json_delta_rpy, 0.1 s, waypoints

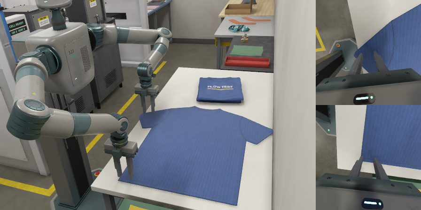R 464 -313 852, 0 0 -100, 100 0 0, 42. L 374 206 851, 0 0 -100, 100 0 0, 42. Base. Camera 954 -1110 1687, -32 81 -49, 94 33 -7

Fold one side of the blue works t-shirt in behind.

{"right": {"position": {"x": -1.0, "y": 0.1, "z": -12.0}}, "left": {"position": {"x": -0.6, "y": 0.7, "z": -12.5}}, "base": {"forward": -0.6, "left": -0.6, "turn_left": 0.0}}
